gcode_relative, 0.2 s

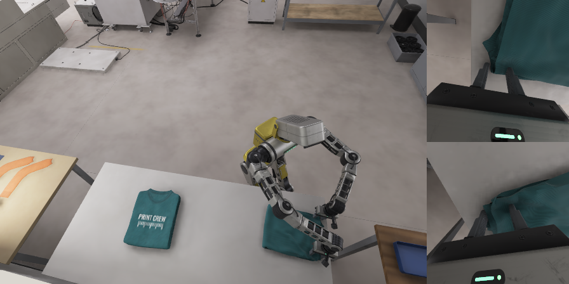R 596 -200 19, 0 -18 -98, -76 -64 12, 47. L 462 -30 18, -10 -10 -99, -72 -68 14, 37. Base. Camera 493 -719 1391, -52 28 -81, 55 83 -6

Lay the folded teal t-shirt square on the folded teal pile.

T1 G91 G1 X-2.6 Y-2.5 Z0.2 A0.0 B0.0 C0.0 S37.1
T2 G91 G1 X-1.0 Y-1.9 Z0.1 A0.1 B-0.1 C0.5 S29.1
